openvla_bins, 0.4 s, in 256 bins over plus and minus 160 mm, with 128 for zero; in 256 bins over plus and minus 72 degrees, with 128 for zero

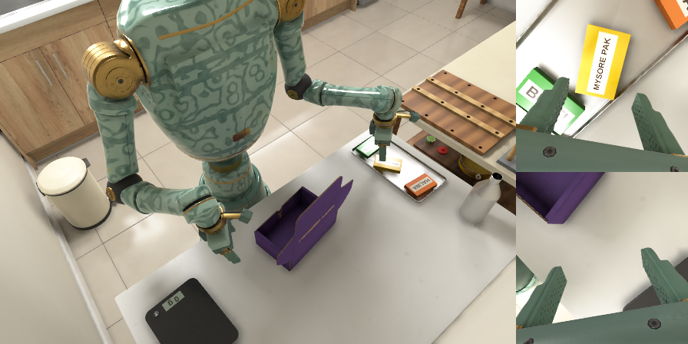R -66 187 947, 31 56 77, 19 75 -63, 80. L 422 -75 1214, 23 66 72, -35 75 -57, 67. Base. Camera 1001, -7 -63 -77

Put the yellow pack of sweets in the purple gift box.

128 128 128 128 128 128 184 147 155 154 128 128 128 155 128 128 128
